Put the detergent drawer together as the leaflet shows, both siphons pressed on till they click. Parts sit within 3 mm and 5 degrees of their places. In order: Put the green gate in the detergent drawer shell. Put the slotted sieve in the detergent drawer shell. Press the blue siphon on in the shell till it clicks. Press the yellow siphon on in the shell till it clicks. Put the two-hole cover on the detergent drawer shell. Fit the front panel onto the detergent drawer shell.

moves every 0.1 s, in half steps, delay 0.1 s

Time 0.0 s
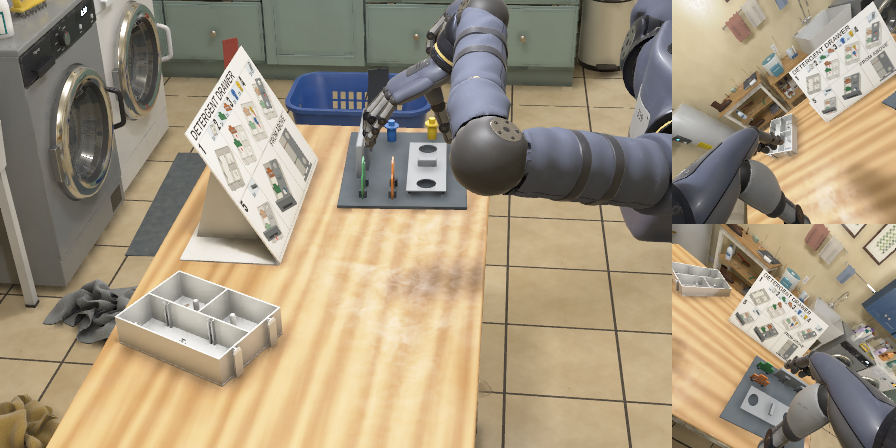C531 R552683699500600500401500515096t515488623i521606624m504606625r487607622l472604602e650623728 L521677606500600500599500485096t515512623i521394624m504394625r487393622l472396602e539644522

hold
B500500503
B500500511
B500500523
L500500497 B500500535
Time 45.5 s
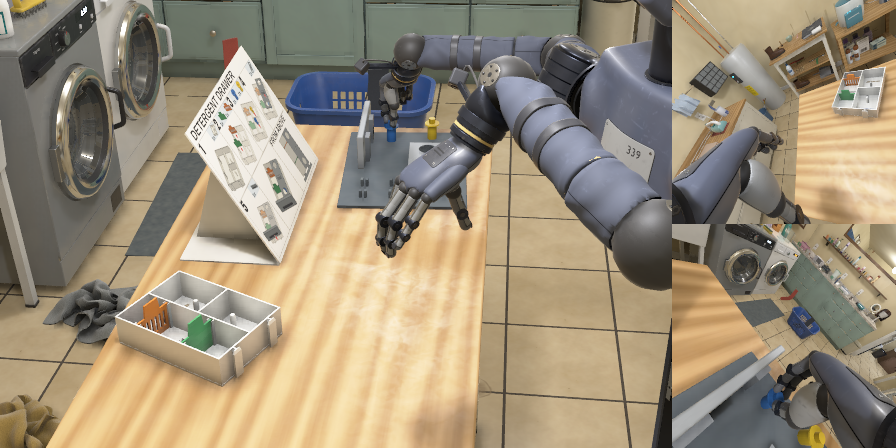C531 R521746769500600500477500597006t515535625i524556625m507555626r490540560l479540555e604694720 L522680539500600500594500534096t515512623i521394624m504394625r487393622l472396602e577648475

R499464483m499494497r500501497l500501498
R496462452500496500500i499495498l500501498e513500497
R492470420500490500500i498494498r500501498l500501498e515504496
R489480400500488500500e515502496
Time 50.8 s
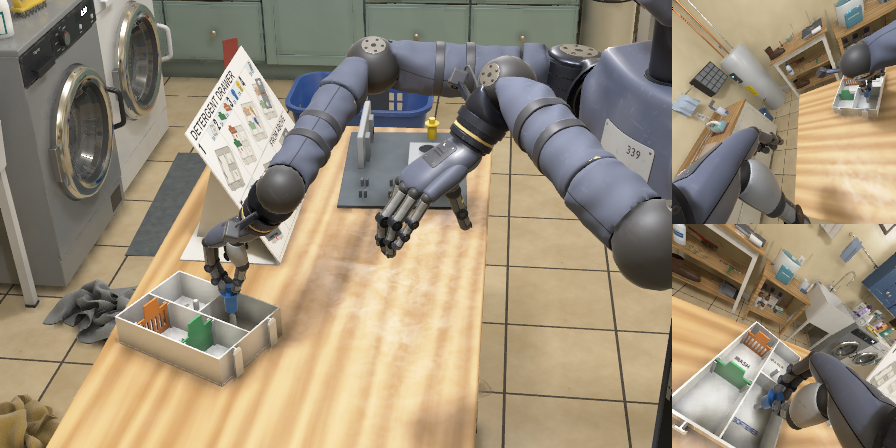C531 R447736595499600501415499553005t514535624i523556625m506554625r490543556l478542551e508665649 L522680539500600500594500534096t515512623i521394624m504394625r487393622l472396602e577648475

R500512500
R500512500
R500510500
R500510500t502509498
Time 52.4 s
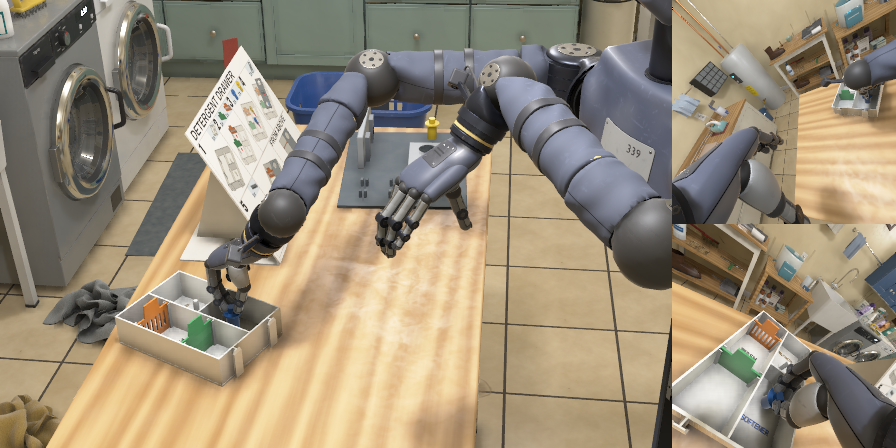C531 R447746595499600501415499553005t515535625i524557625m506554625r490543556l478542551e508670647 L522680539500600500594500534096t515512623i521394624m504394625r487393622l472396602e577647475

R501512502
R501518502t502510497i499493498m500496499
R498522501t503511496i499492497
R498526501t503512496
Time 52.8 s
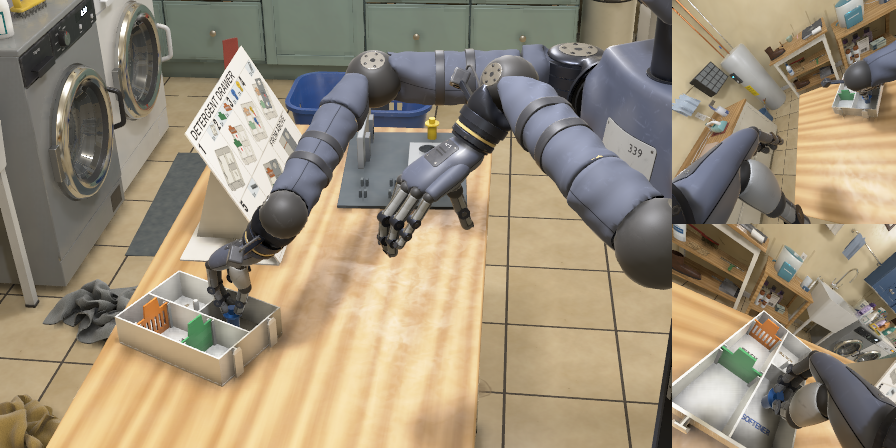C531 R447746595499600500415499553005t515535625i524556625m506554625r490543556l478542551e508671647 L522680539500600500594500534096t515512623i521394624m504394625r487393622l472396602e577647475

hold
R498526501t501513496i499496498m500495497
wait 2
R498510501t501511497i499496499m500495498
R498498501t500504499i499498500m500498499
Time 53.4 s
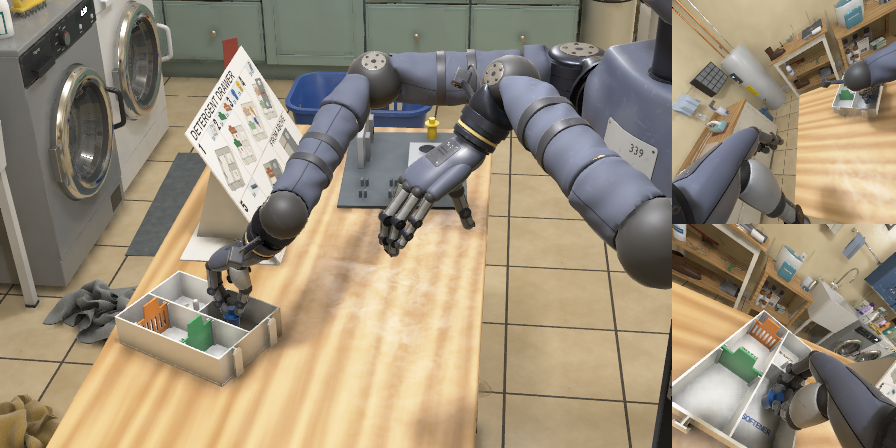C531 R447746595499600500415499553005t515535624i524556625m506554625r490543556l478542551e508671647 L523680540500600500594500534096t515512623i521394624m504394625r487393622l472396602e577647475

R498494501t500499500i499500500m499500500
R500490500t500498500i500501500m500502500
R502474503t500497500i500503500m500503500e501482504
R507458510t500496500i501504500m500504500e501470512
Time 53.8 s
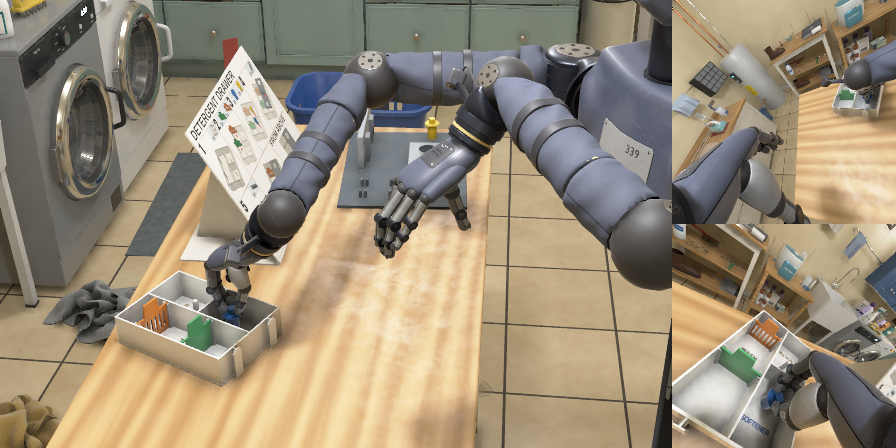C531 R447746595500600501415499553008t515533625i524557625m506555625r490543556l478542551e508671648 L521680539500600500594500534096t515512623i521394624m504394625r487393622l472396602e577647475

R521458537500504500500t500490500i500511500m500513500r500498504l501498502
R534468564500508500500t500493500m500512500r500499503l500499503
R544480587500512500500r500498507l501498505
R552490597500514500500l500499503
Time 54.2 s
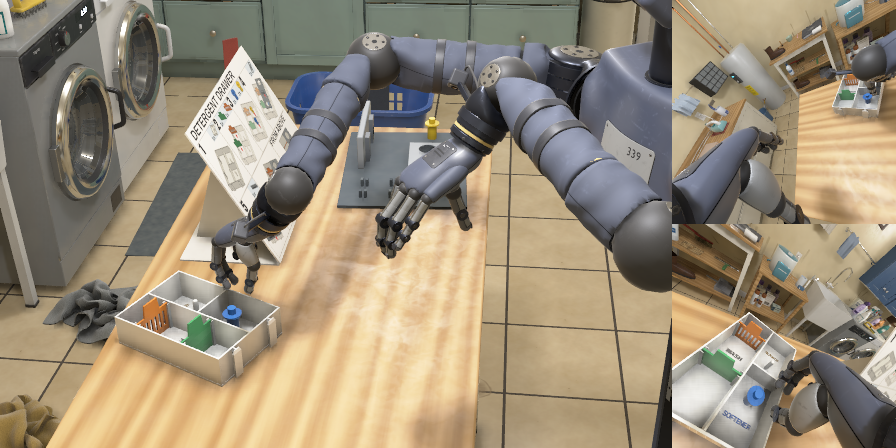C531 R451738602499600501416499555025t515525625i524566625m506566625r490542558l478541553e509665656 L522680539500600500594500534096t515512623i521394624m504394625r487393622l472396602e577648475

R556494599500514497500r500500504e530490591
R554496597500512497500r500500502l500500502e535490589
R552496597500512500500r500500502e541492587
R553496598500512500500
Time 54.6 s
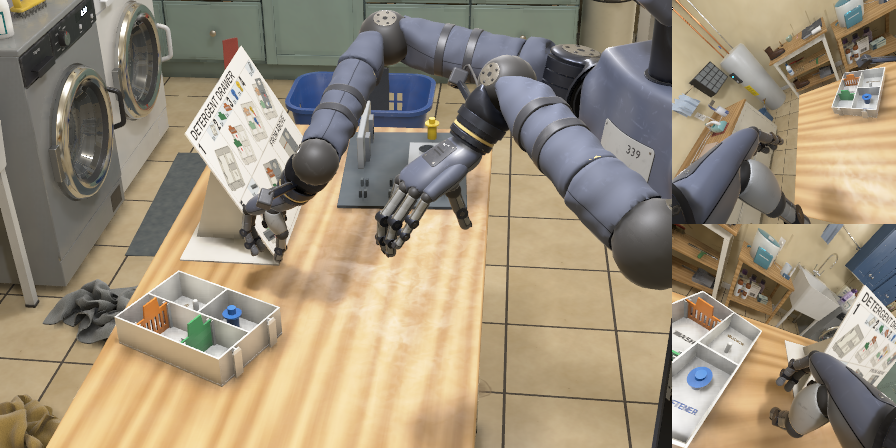C531 R462736623499600500422499563029t515524624i524569625m506569625r490541563l478540556e516662676 L522680540500600500594500534096t515512623i521394624m504394625r487393622l472396602e577648475

R554496600502512499500r500500502l501500502
R553496598500514497500
R553496598500514497500r500499501
R553494595500512500500l500499501
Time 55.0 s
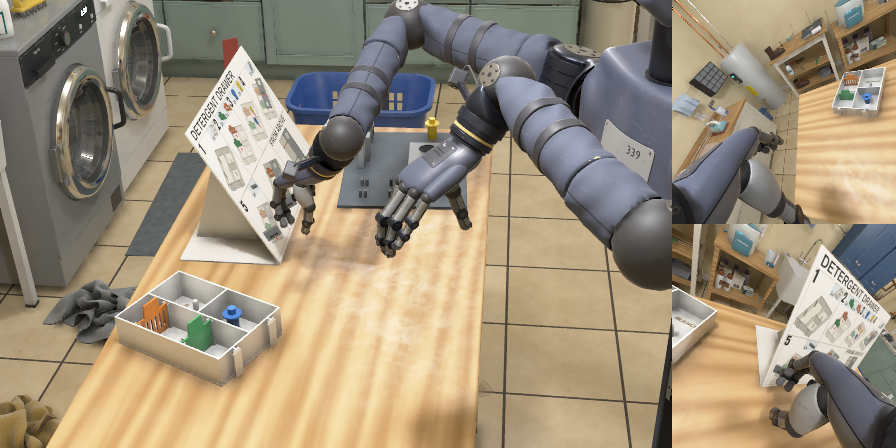C531 R474735644499600500428499570029t515524625i524569625m506569625r490541566l479540559e528664695 L522680540500600500594500534096t515512623i521394624m504394625r487393622l472396602e577648475

R554496597500512500500
R554496597502512499500
R553494598502512499500
R552494597500514500500
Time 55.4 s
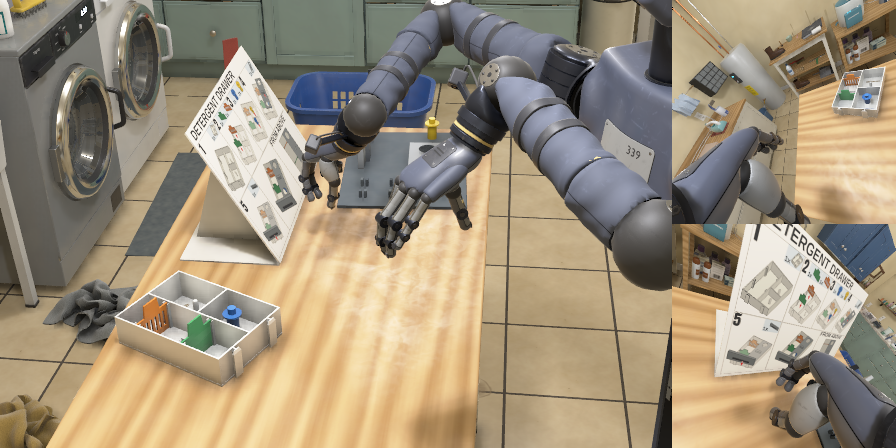C531 R486734665499600500435499576029t515524625i524569625m506569625r490540566l478539560e546669711 L522680540500600500594500534096t515512623i521394624m504394625r487393622l472396602e577648475

R553496598500514500500
R554496597502512499500e610544534
R553496595502512499500e611546526
R553496595500512500500e613544516
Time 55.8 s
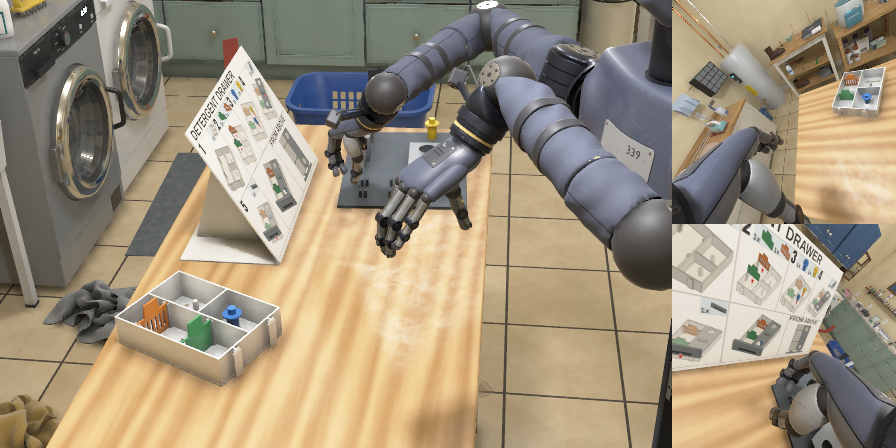C531 R497733685499600500442499582029t515524625i524569625m506569625r490540566l478539560e570678721 L522680540500600500594500534096t515512623i521394624m504394625r487393622l472396602e577648475

R553496598500512500500e608538505
R553496598502514499500e601530500
R553496595502514499500e594528494
R553496595500512500500
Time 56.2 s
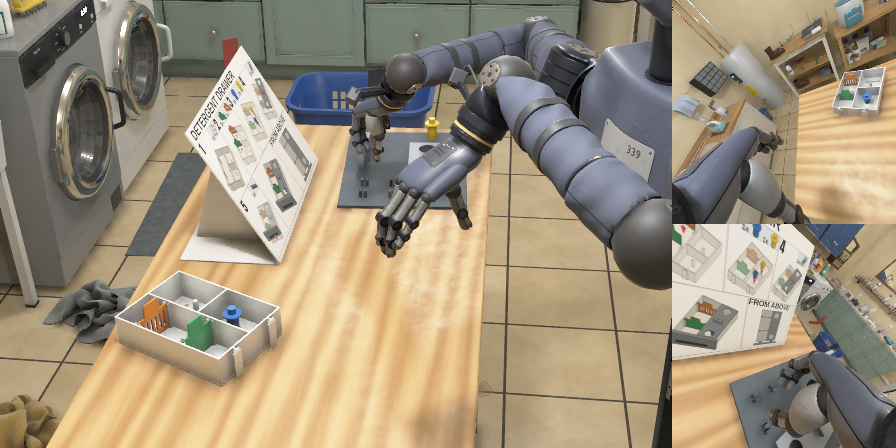C531 R509732706500600500450500587029t515524625i524569625m506569625r490540566l478539560e593686723 L522680540500600500594500534096t515512623i521394624m504394625r487393622l472396602e577648475

R553494598500512500500
R553494598500512500500
R553496598500514500500e562508482
R552496597500514500500e552510483
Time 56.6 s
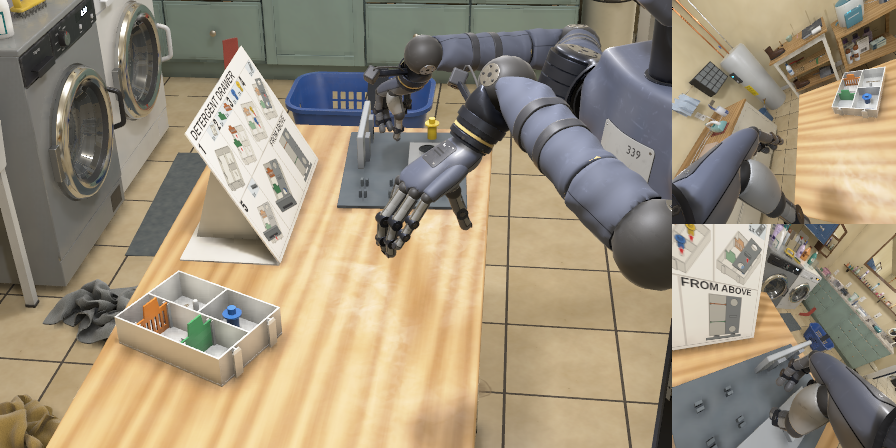C531 R520731727500600500458500591029t515524625i524569625m506569625r490540566l478539560e610689719 L522680540500600500594500534096t515512623i521394624m504394625r487393622l472396602e577648475

R553496595502512499500e548506483
R553494595503512500500e539502485
R553494598501512502500e531496488
R553496598500512500500e525498490
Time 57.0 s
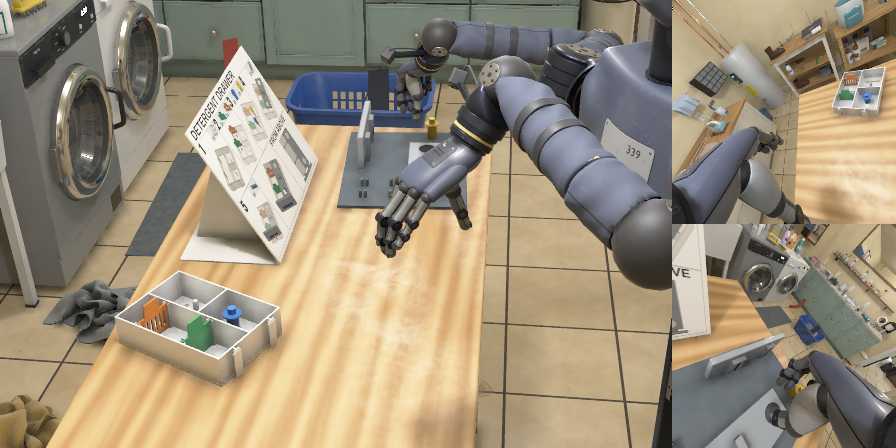C531 R532730748500600500467500594029t515524625i524569625m506569625r490540566l478539560e621691716 L522680540500600500594500534096t515512623i521394624m504394625r487393622l472396602e577648475

R551502592500514500500e515500493
R545512581500514500500e509502495
R530524555e506506495
R516532528503502500500
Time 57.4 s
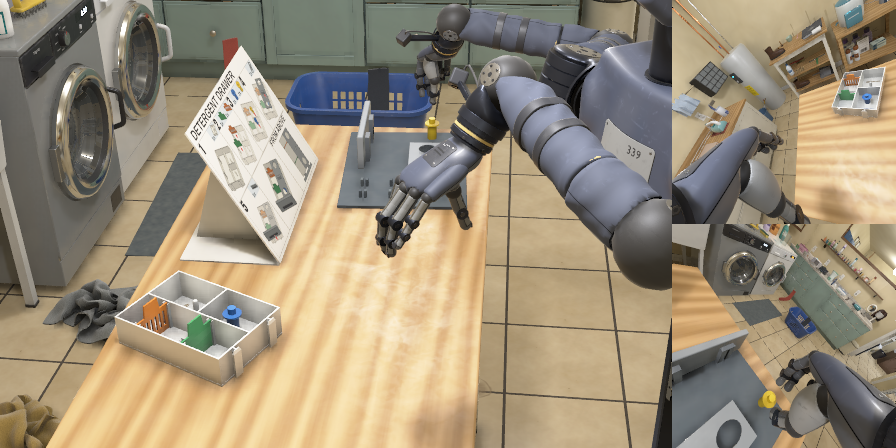C531 R543730767500600499476501597029t515524625i524569625m506569625r490540566l478539560e624690714 L522680540500600500594500534096t515512623i521394624m504394625r487393622l472396602e577648475

R505526509
R501518502
R499510498
hold
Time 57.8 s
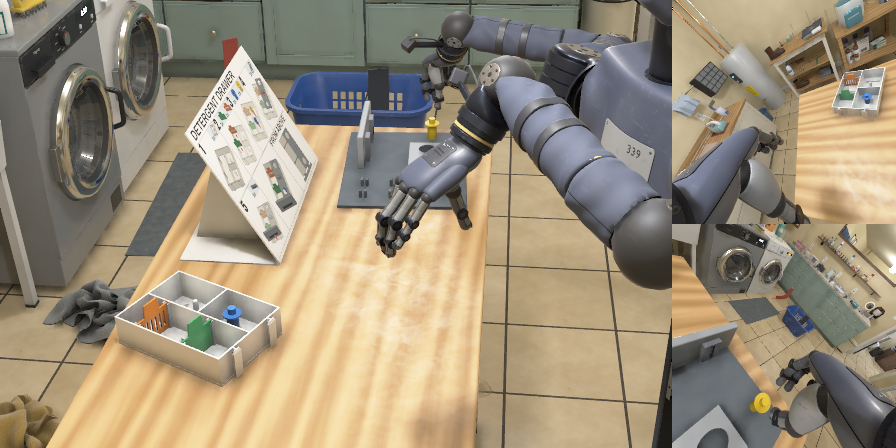C531 R545736771500600500477500597029t515524625i524569625m506569625r490540566l478539560e625692714 L522680540500600500594500534096t515512623i521394624m504394625r487393622l472396602e577647475

R500502500
hold
hold
hold
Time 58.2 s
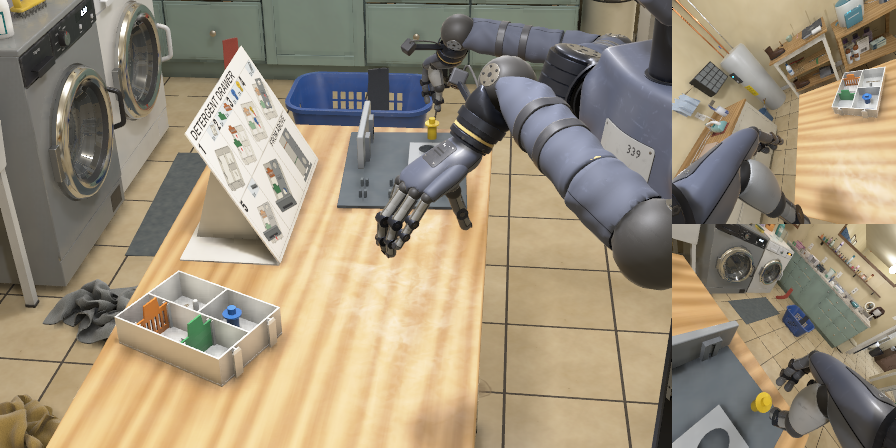C531 R545737771500600500477500597029t515524625i524569625m506569625r490540566l478539560e625692713 L522680540500600500594500534096t515512623i521394624m504394625r487393622l472396602e577648475

R495518496t500506500i500495500m500495500
R492536496499500498500
R495542496i500495500
R497538500t500505500i499495500m500495500
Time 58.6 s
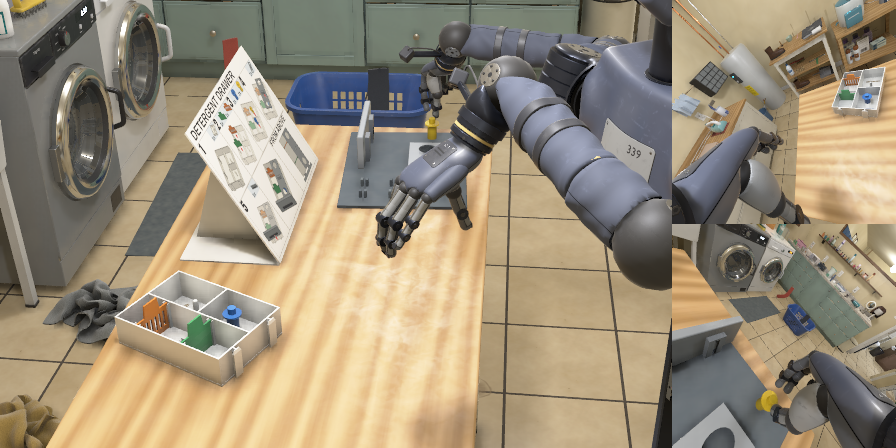C531 R544742770500600500477500597020t515529625i524565625m506565625r490540566l478539560e624693714 L522680539500600500594500534096t515512623i521394624m504394625r487393622l472396602e577648475

R500524500t500504500i500495500m500495500
Rt500505500i500495500m500495500
Rt500505500i500495500m500495500
Rt500500499i500499500m500495500
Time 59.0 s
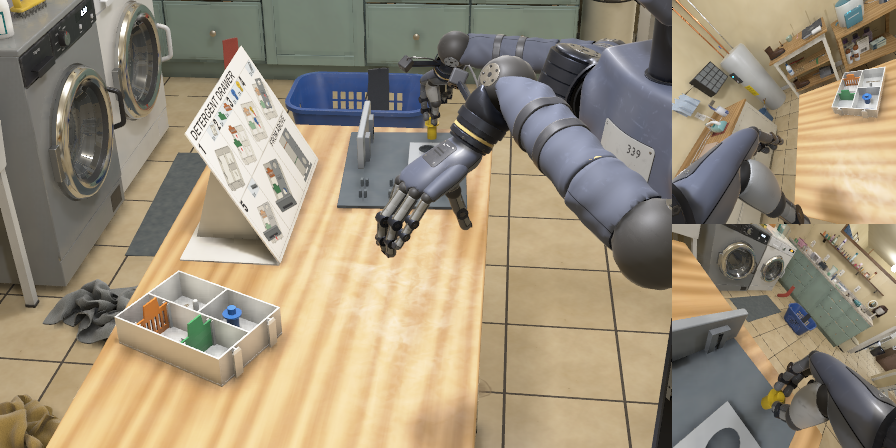C531 R544746770500600500477500597011t515533625i524560626m506559625r490540566l478539560e623694713 L522680540500600500594500534096t515512623i521394624m504394625r487393622l472396602e577647475

Rt500500499m500495500
Rm500497500
Rt501508499i499496499m500500499
Rt501511498i499495499m500500499r500500497l501501498
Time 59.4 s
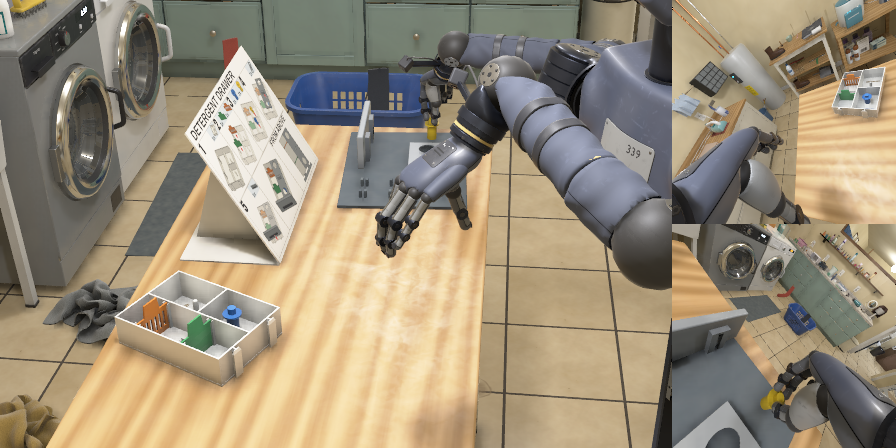C531 R544746770500600500477500597010t515532624i524559626m506555626r490540566l478539560e624694713 L522680540500600500594500534096t515512623i521394624m504394625r487393622l472396602e577647475

Rt501509498
Rm500497498r500500497l501501497
Rt501507498i499494498m500495498r500500497l501500498
Rr500500497l500500498
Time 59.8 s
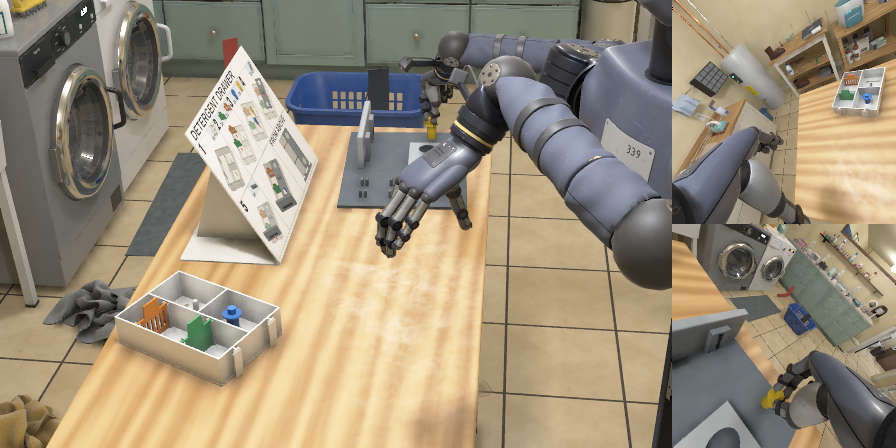C531 R544746770500600500477500597006t515536624i524558626m506556625r490540563l479540557e624694713 L522680540500600500594500534096t515512623i521394624m504394625r487393622l472396602e577647475

Rt501508498m500496499r500500497l500500498
Rm500497499r500500497l500500498
R500496497t501509497l501501498
R498480494m500497498r500501497l501501498
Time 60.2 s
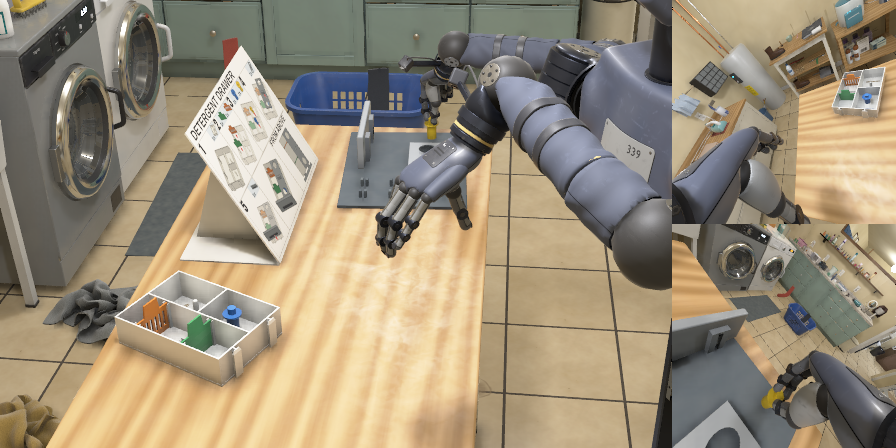C531 R544746770500600500477500597005t515536624i524557625m506555625r490540560l479540554e624694713 L522680540500600500594500534096t515512623i521394624m504394625r487393622l472396602e577647475

R491464489l500501498
R474460462500496500500t501509497l500500498e494496505
R458466436500490500500r500501499l500501498
R445476419500488500500t501510497r500501499
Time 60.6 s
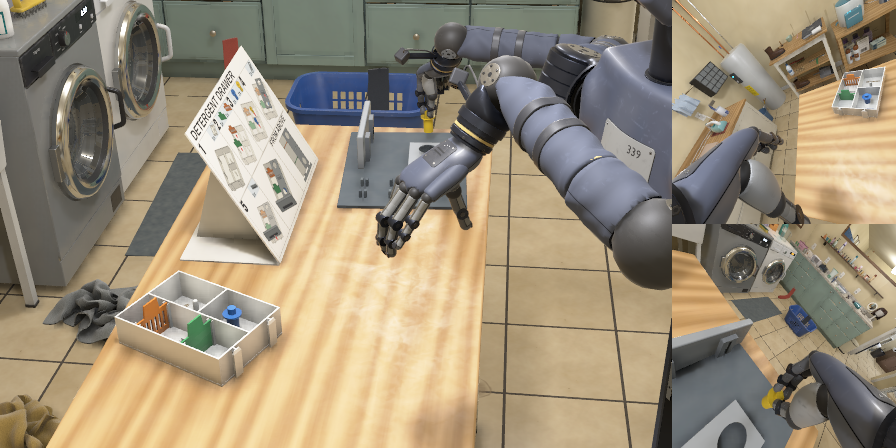C531 R540739765500600500475500597005t515536624i524557625m506555625r490541557l479541552e623693714 L522680540500600500594500534096t515512623i521394624m504394625r487393622l472396602e577648475

R439484411500488500500i499494498l500501499
R436488408500488500500m500496498r500501499e465498514
R439488408500486500500t501511497r499502499e455500514
R439488408500486500500i498494498e449496516
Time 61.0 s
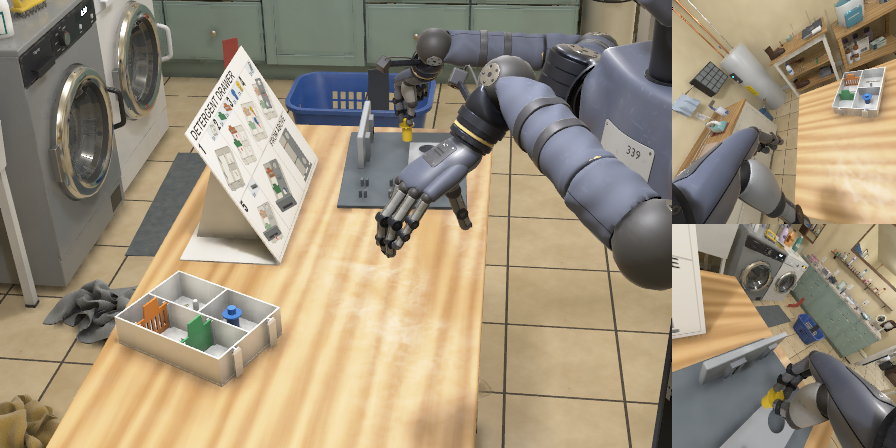C531 R527735746500600501466499594005t515536624i524557625m507555625r490542556l478542551e618692717 L522680540500600500594500534096t515512623i521394624m504394625r487393622l472396602e577648475

R439486408497488500500e441492518
R438486406497488500500e432490517
R436488408500486500500e425488515
R438488409500486500500
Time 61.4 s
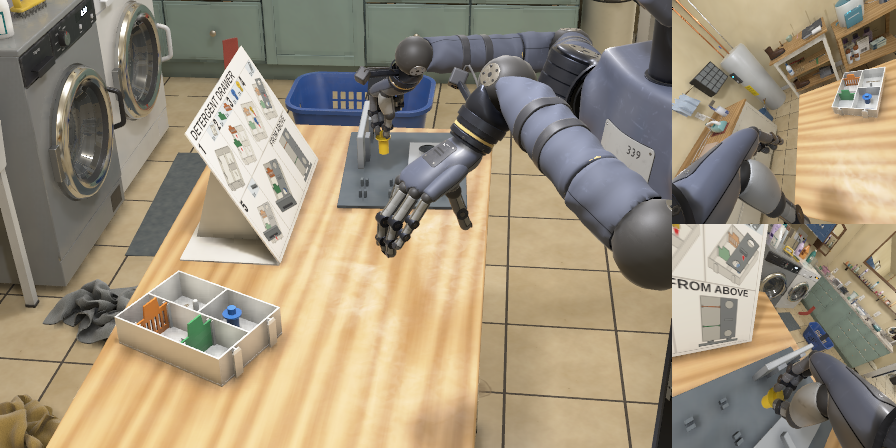C531 R513733726500600500458500591005t515536624i524557626m507555625r490543556l478542551e605691720 L522680540500600500594500534096t515512623i521394624m504394625r487393622l472396602e577648475

R439488408500488500500
R439486408500488500500
R439486408498488501500
R439488408497488500500
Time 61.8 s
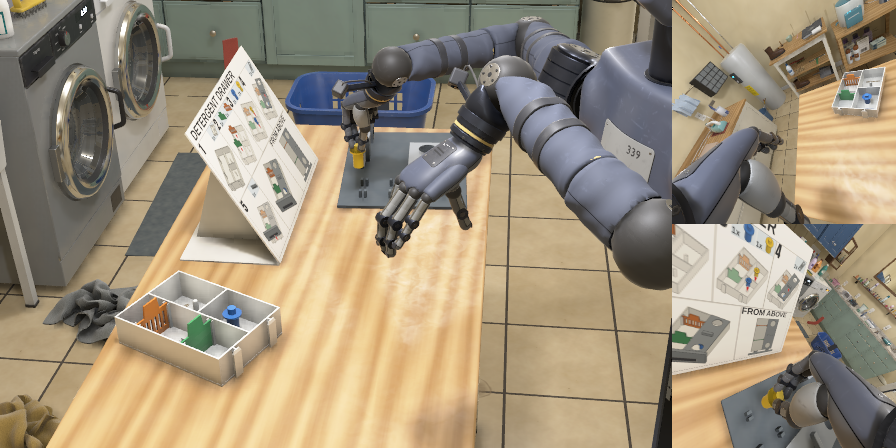C531 R500730707500600501449499586005t515536624i524557626m507556625r490543556l478542551e587685723 L522680540500600500594500534096t515512623i521394624m504394625r487393622l472396602e577648475

R439488408499486498500
R438486409500486500500
R436486408500488500500
R438486406498488501500
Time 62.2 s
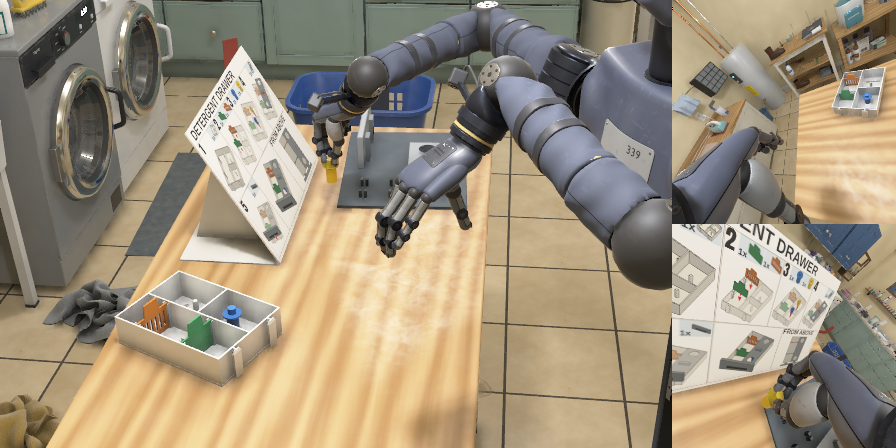C531 R487727687500600500441500581005t515536624i524557626m507555625r490543556l478542551e566676720 L522680540500600500594500534096t515512623i521394624m504394625r487393622l472396602e577648475

R438486406498486501500
R439486408500486500500e414452447
R439486408500488500500
R439484408498488501500
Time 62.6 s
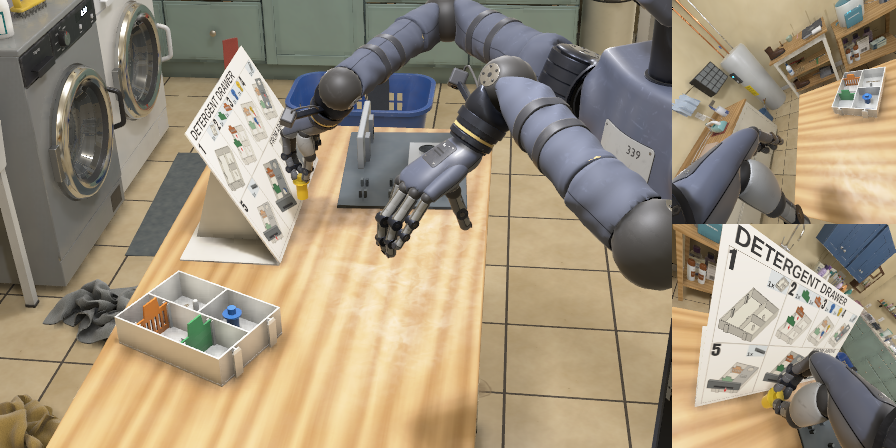C531 R473725668500600500434500575005t515536624i524557626m507556625r490543556l478542551e545667710 L522680540500600500594500534096t515512623i521394624m504394625r487393622l472396602e577648475

R439488408498486501500
R439488408501486502500
R439488408500488500500e436476420
R439486408498488501500e443476416
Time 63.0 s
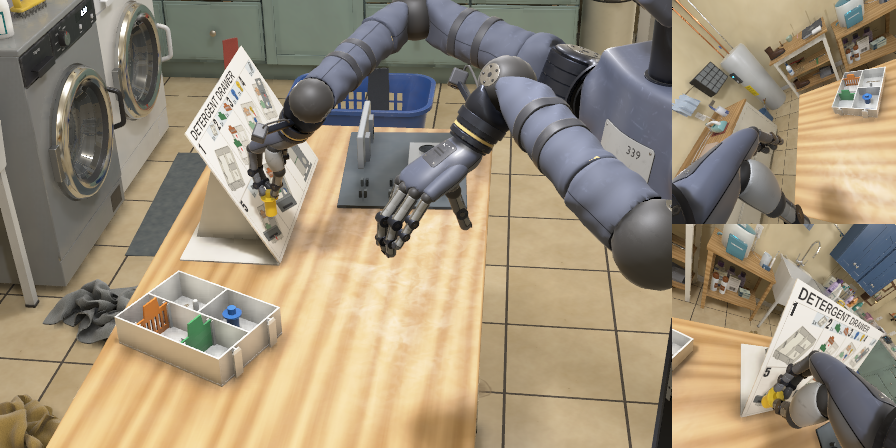C531 R460722648500600501427500568005t515536624i524557626m507555625r490543556l478542551e529660695 L522680540500600500594500534096t515512623i521394624m504394625r487393622l472396602e577648475

R439486408498488501500
R440486410501486502500
R439488408501486502500
R439496408498482501500
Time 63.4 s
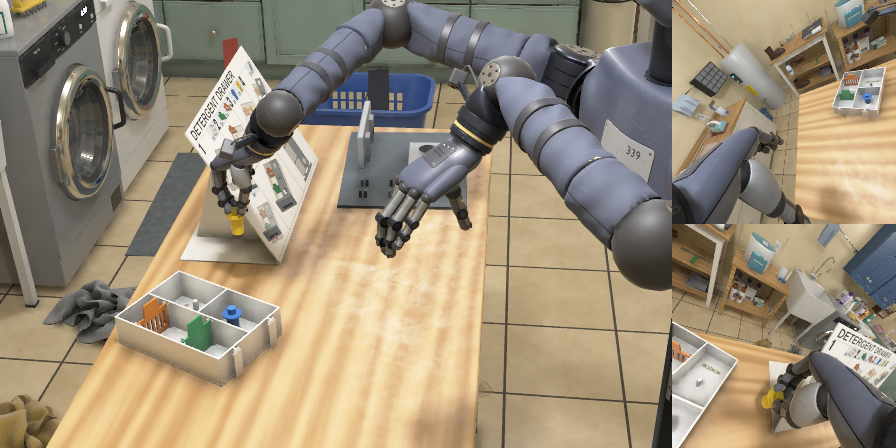C531 R446719628500600501421500561005t515536624i524557626m507555625r490543556l478542551e518656677 L522680539500600500594500534096t515512623i521394624m504394625r487393622l472396602e577648475

R440506412498482501500e470508412
R447528422500488503500e473520412
R454548434e479532417
R471554459
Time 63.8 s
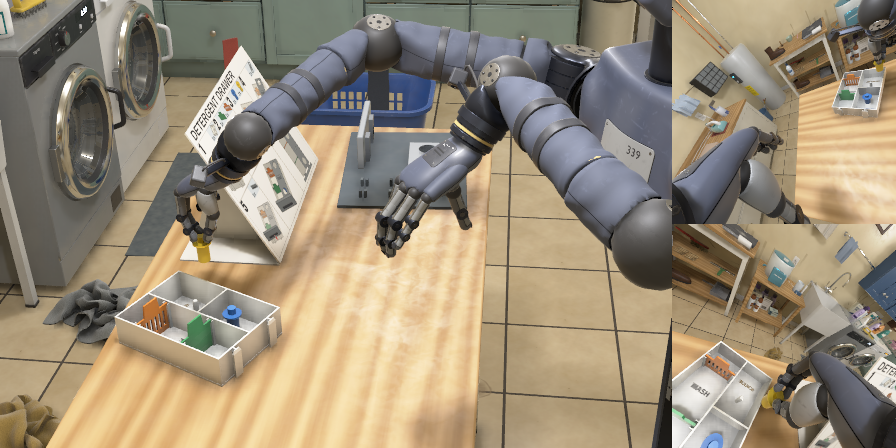C531 R434723610500600500415500553005t515536624i524557626m507555625r490543556l478542551e510659658 L522680539500600500594500534096t515512623i521394624m504394625r487393622l472396602e577648475

R487546483
R497532500
R500520503
R501510502m499497499
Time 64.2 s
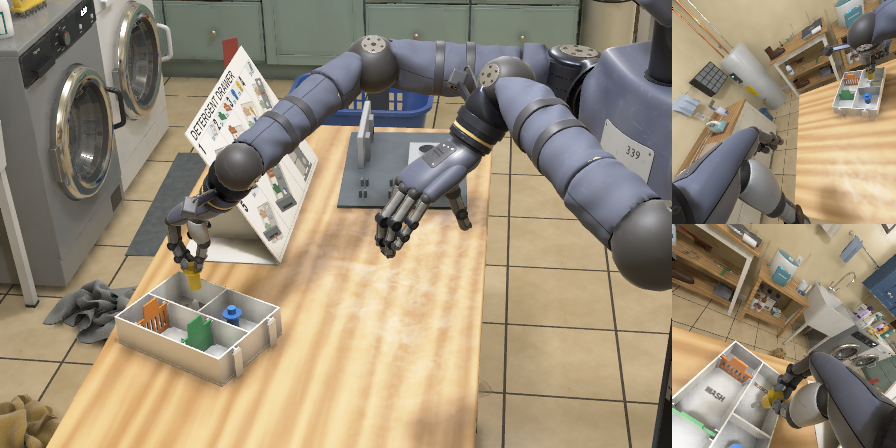C531 R431732606500600500415500553005t515536624i524557626m507555625r490543556l478542551e508665649 L522680540500600500594500534096t515512623i521394624m504394625r487393622l472396602e577648475

R502506499
hold
hold
hold
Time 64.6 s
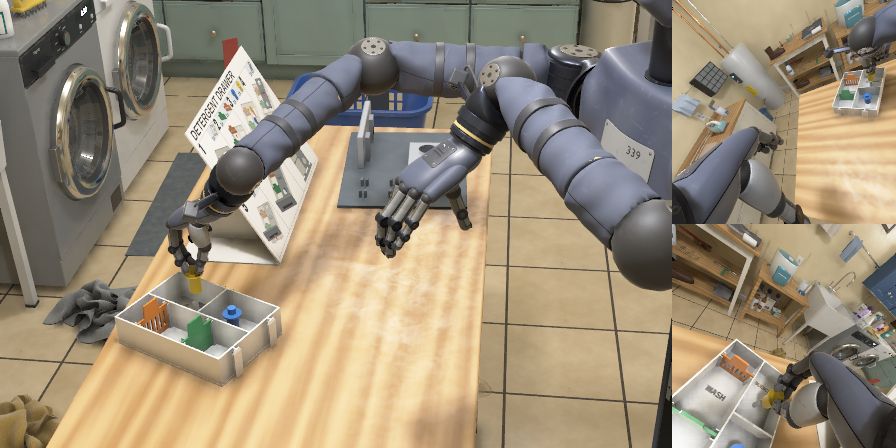C531 R431733606499600500415499553005t514537624i524558626m506556625r490543556l478542551e508666649 L522680539500600500594500534096t515512623i521394624m504394625r487393622l472396602e577648475

hold
hold
R498500501497500500500
R497502502494500502500
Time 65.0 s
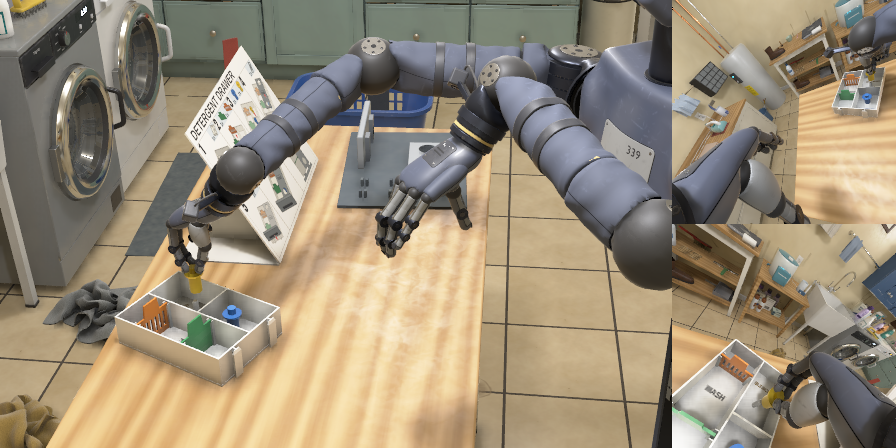C531 R431733606499600500415500553005t514537624i524558626m506556625r490543556l478542551e508666649 L522680539500600500594500534096t515512623i521394624m504394625r487393622l472396602e577648475

R497506502494500505500
R498508501
R498510501
R500512500
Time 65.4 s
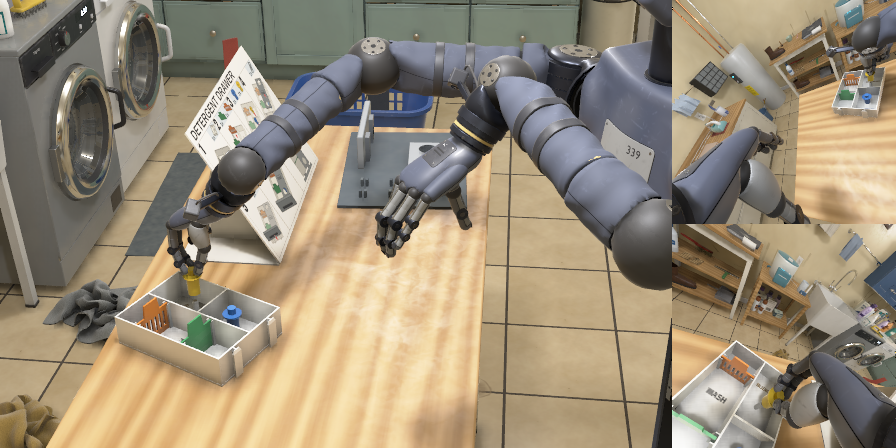C531 R430734607497600497415500553005t514537624i524558626m506556625r490543556l478542551e508666651 L522680540500600500594500534096t515512623i521394624m504394625r487393622l472396602e577648475

R502512499
R500512500
R500512500
R501512502
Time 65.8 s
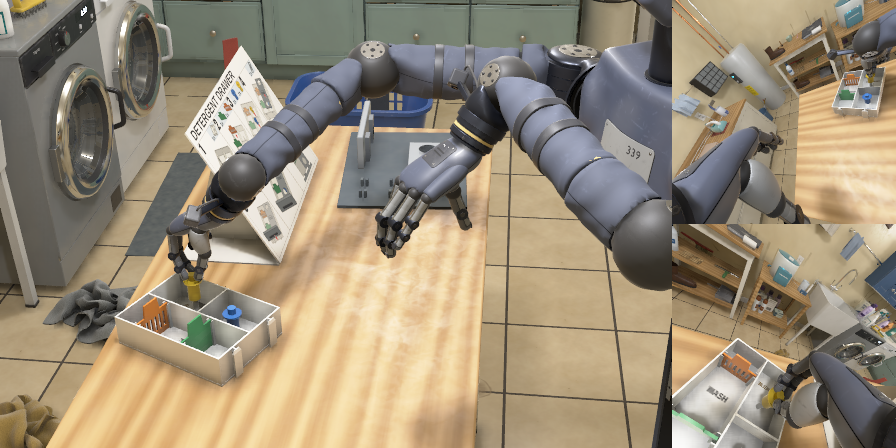C531 R430737606497600497415499553005t514537624i524558626m506556625r490543556l478542551e508668651 L522680539500600500594500534096t515512623i521394624m504394625r487393622l472396602e577648475

R500510500
R500510500
R500510500
R500512500
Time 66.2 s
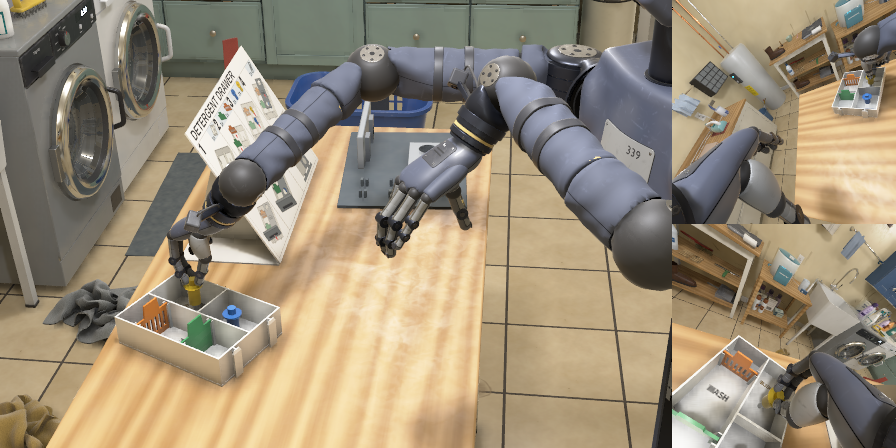C531 R430739606497600497415500553005t514537624i524558626m506556625r490543556l478542551e508669651 L522680539500600500594500534096t515512623i521394624m504394625r487393622l472396602e577648475

R500512500
R500512500
R500510500
R500510500
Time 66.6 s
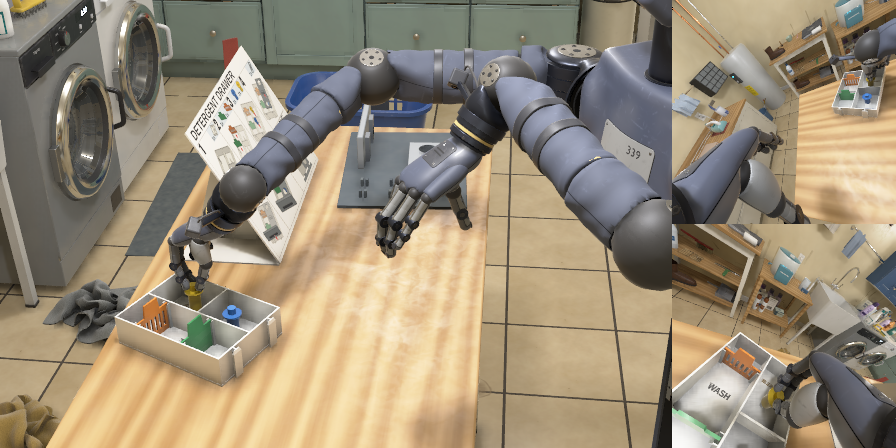C531 R430742606497600497415500553005t514537624i524558626m506556625r490543556l478542551e508671650 L522680539500600500594500534096t515512623i521394624m504394625r487393622l472396602e577648475

R501512502e500500497
R501512502
R500510500
R500512500
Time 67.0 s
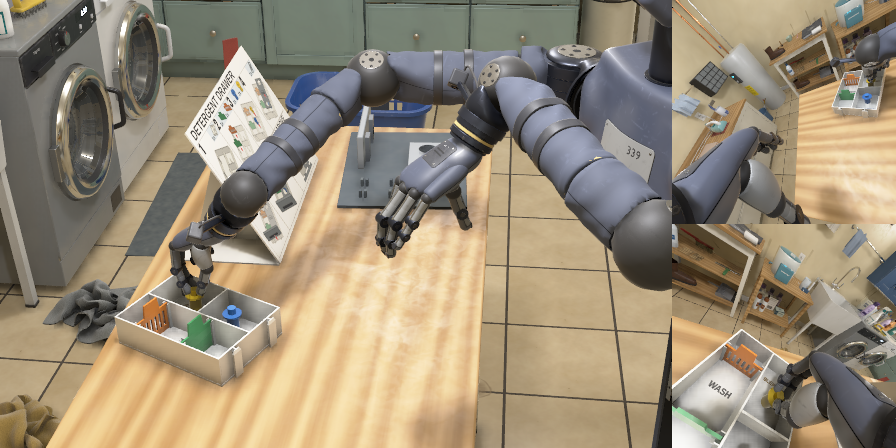C531 R430744606497600497415500553005t514537624i524558626m506556625r490543556l478542551e508671650 L522680539500600500594500534096t515512623i521394624m504394625r487393622l472396602e577648475

R500512500
R500512500
R500512500
R501516502t503511496i499493497
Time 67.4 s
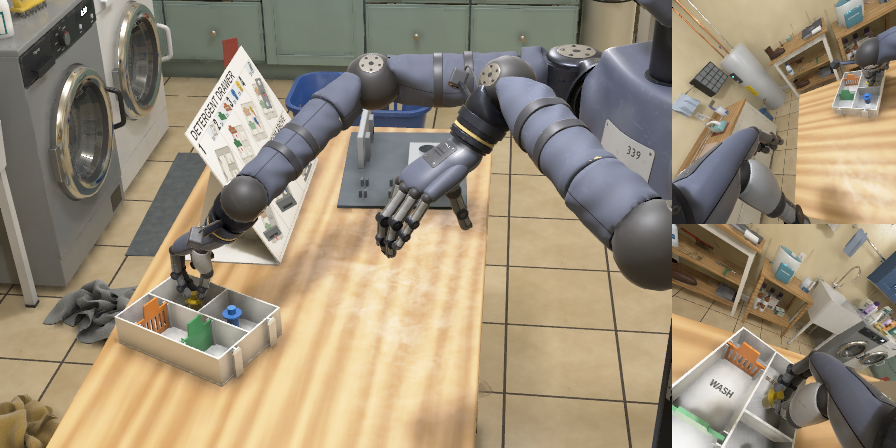C531 R430746606497600496415499553005t514537624i524558626m506556625r490543556l478542551e508672649 L522680539500600500594500534096t515512623i521394624m504394625r487393622l472396602e577648475

R501520502
R500524503
R500526503500500497500
R500526503
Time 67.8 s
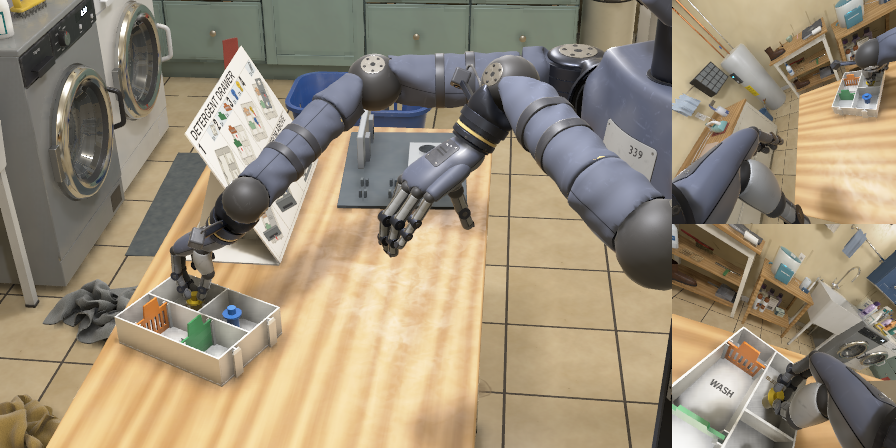C531 R430746606496600496415499553005t515536624i524557625m506555624r490543556l478542551e508673649 L522680539500600500594500534096t515512623i521394624m504394625r487393622l472396602e577648475

hold
Rt501511497i498494499m500497499
hold
R500518503t501506498i499497499m500498499
R500504503t500501500i500500499m500499500
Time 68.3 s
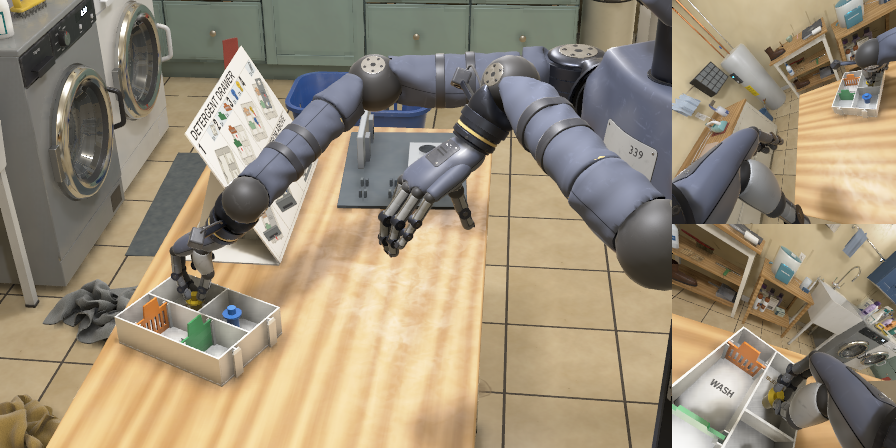C531 R430746606497600496415499553005t514536624i524557626m506555624r490543556l478542551e508673649 L523680539500600500594500534096t515512623i521394624m504394625r487393622l472396602e577648475

R500496503t500498500i501502500m500501500
R500494503t500497500i500503500m500503500
R502484503t500496500i500504500m500504500
R507466502t500493500i500507500m500509500r500499502l500499501
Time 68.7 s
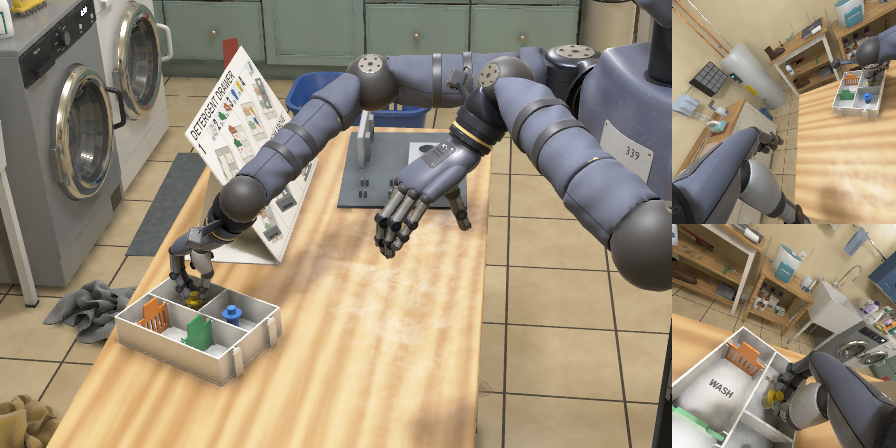C531 R430746607498600497415500553009t515534624i525559625m506556625r490543556l478542551e508673649 L521680539500600500594500534096t515512623i521394624m504394625r487393622l472396602e577648475

R516458511500496500500t500491500i500509500m500511500r500498504l500498504e504468528
R531466527500490500500r501497505l501497504e509462554
R546476543500480500500m500505501r500499506l501499505
R559486553500470500500
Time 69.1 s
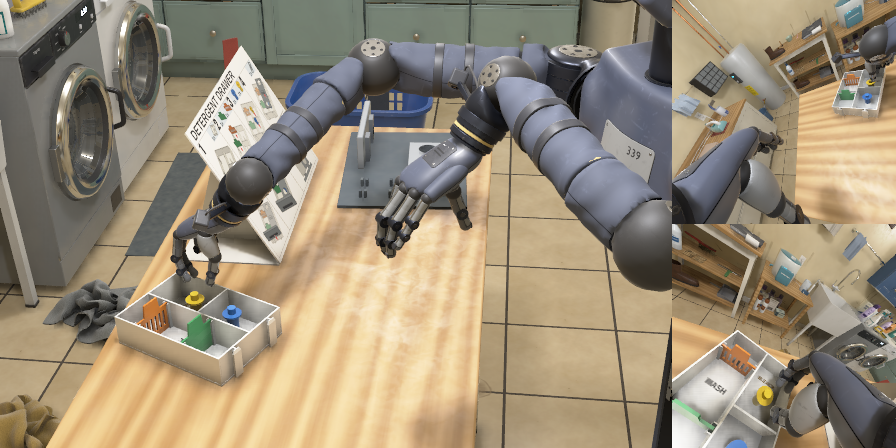C531 R434739609497600497413500550027t514525624i524568625m506567625r490541559l478540554e509667656 L522680539500600500594500534096t515512623i521394624m504394625r487393622l472396602e577648475

R568494562502464499500r500500504l500500502
R577498567502462499500l500500502
R582500571502462499500m501501500r500500502e564498620
R583498572500462500500l501500502e574498612
